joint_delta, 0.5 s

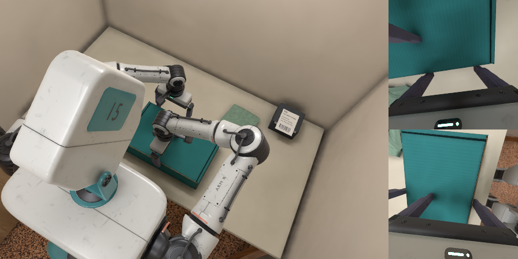R joints 105 7 -121 104 92 -60 5, 394 -3 90, 10 0 -99, -99 1 -10, 127. L joints 84 10 -100 59 90 -77 50, 562 67 65, 0 0 -100, 0 100 0, 128. Torso joints 403. Base. Camera -39 -230 1179, 46 14 -88, 48 -87 11

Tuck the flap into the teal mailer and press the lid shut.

R534512509523518493501492 L511498508490506486484492 B500500500
